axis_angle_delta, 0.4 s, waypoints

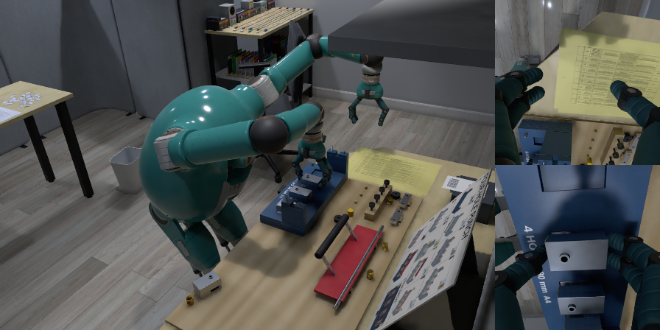R 365 74 66, 0 0 -100, 100 0 0, 61, tips 0 -40 145, 12 38 146, -12 38 147. L 427 404 144, 0 -1 -100, 100 7 0, 75, tips 0 46 145, 12 -46 146, -12 -46 146. Base. Camera 886 -1003 852, -50 70 -52, 84 54 -7

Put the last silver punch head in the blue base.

right position: 0.0 -0.2 3.0; rotation: -0.03 -0.99 0.15 0.1; gripper: 7.6; thumb: 0.0 -0.7 0.0; index: 0.0 0.7 0.0; middle: 0.0 0.8 0.0
left position: 0.0 0.0 0.0; gripper: 7.5; thumb: 0.0 0.0 0.0; index: 0.0 0.0 0.0; middle: 0.0 0.0 0.0
base: 0.0 0.0 0.0
